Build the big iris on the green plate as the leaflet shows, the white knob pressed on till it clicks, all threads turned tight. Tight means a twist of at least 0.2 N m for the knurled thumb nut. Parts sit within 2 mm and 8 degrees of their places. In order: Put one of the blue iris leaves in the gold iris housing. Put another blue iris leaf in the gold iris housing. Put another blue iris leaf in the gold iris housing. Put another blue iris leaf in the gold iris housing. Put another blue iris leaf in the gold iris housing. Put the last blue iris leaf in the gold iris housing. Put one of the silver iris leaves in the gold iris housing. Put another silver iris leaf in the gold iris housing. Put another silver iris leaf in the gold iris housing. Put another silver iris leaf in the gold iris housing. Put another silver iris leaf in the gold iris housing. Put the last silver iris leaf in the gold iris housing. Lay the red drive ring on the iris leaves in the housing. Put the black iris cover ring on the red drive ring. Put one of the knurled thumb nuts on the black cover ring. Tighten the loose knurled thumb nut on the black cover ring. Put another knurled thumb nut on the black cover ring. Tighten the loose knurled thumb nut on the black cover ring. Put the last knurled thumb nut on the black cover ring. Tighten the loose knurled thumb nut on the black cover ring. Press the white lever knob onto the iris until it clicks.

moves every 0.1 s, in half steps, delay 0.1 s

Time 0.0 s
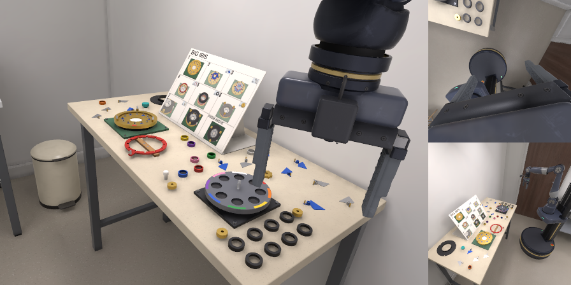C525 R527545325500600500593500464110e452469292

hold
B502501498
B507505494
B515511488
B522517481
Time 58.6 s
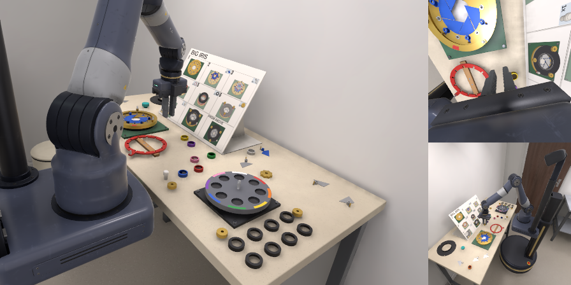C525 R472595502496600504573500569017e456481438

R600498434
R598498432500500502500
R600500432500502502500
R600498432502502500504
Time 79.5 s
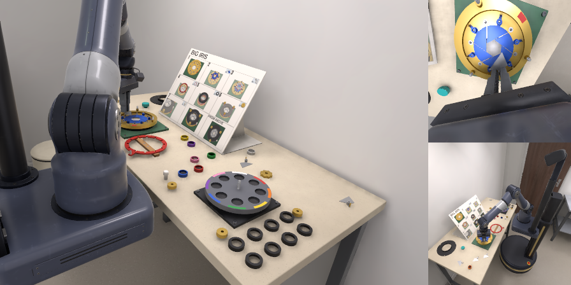C525 R424602527500600499464499407008e434496458

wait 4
R502502498504500509500
R501504496507502515500
R501500496504502511500
R500496498
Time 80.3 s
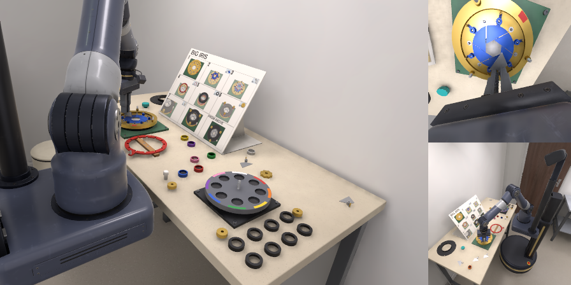C525 R424603526493600502463500407008e436495457

R500498498
R502504498
R502508498
R500508498
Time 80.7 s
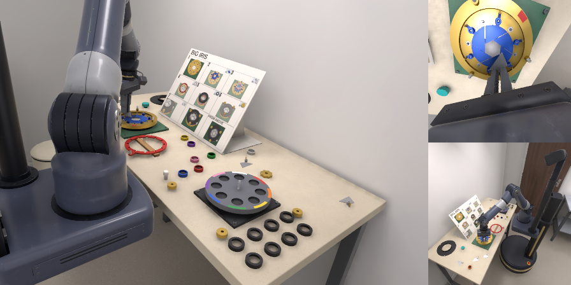C525 R424603526492600502463499407008e436495457

R500508498
R500508498
R500506498
R500504498
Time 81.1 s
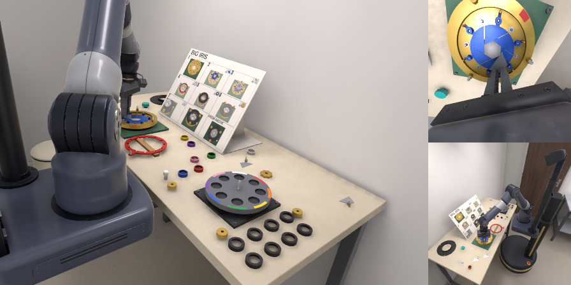C525 R424605526492600502463499407008e436496458

hold
hold
hold
R502500498502500500510
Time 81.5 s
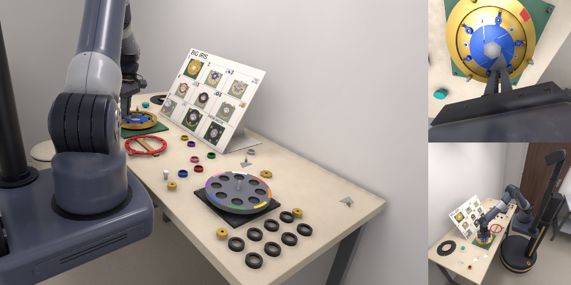C525 R424606526492600502463499407008e436496458

R502500498502500500506
hold
hold
hold
